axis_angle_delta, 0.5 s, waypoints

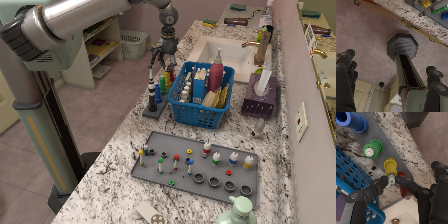R 488 49 127, -4 5 -100, -60 80 6, 9, tips 0 -14 144, 23 78 145, 0 12 146, -23 83 143. L 301 207 345, 0 0 -100, 0 -100 0, 126, tips 0 76 145, 23 -74 147, 0 -74 147, -23 -74 147. Base. Camera 432 -914 670, 5 76 -64, 100 -6 0

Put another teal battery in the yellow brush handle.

right position: 0.0 0.0 -0.5; rotation: 0.26 -0.88 -0.40 0.1; gripper: 0.0; thumb: 0.0 -0.1 0.0; index: 0.0 0.0 0.0; middle: 0.0 -0.1 0.0; ring: 0.0 0.1 0.0
left position: 0.0 0.0 0.0; rotation: 0.70 -0.72 -0.07 0.1
base: 0.0 0.0 0.0
